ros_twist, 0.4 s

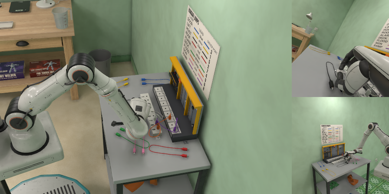R 616 50 846, 19 54 -82, 50 67 56, 0, tips 24 52 154, 27 80 157, 9 64 89, -15 61 79, -31 60 72. Base. Camera 66 -1074 2033, 37 66 -65, 89 -45 4

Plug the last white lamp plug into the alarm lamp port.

twist: {linear: {x: 0.061, y: -0.017, z: 0.020}, angular: {x: -0.11, y: -0.37, z: -0.55}}
gripper: {position: 0.000}
thumb: {thumb_x: -0.001, thumb_y: 0.003, thumb_z: -0.002}
index: {index_x: 0.001, index_y: -0.003, index_z: -0.002}
middle: {middle_x: 0.000, middle_y: 0.000, middle_z: -0.003}
ring: {ring_x: 0.000, ring_y: 0.000, ring_z: 0.000}
little: {little_x: -0.002, little_y: 0.000, little_z: -0.002}
cmd_vel: {linear: {x: 0.000, y: 0.000}, angular: {z: 0.000}}
